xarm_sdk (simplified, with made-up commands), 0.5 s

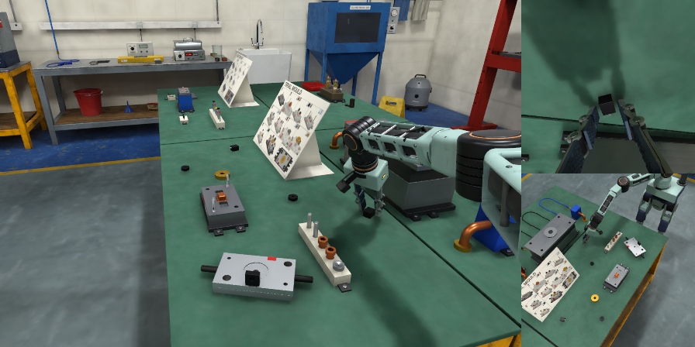R 736 -313 32, 25 -37 -90, 83 55 0, 37. Base. Camera -19 217 552, 87 -23 -43, -26 -97 0
arm.set_servo_cartesian([735.7, -312.5, 32.0, 179.8, 26.3, 123.5])
arm.set_gripper_position(230)
base.move(0.0, 0.0, 0.0)

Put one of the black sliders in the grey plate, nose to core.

arm.set_servo_cartesian([735.7, -313.0, 32.6, 179.7, 26.2, 123.5])
arm.set_gripper_position(2)
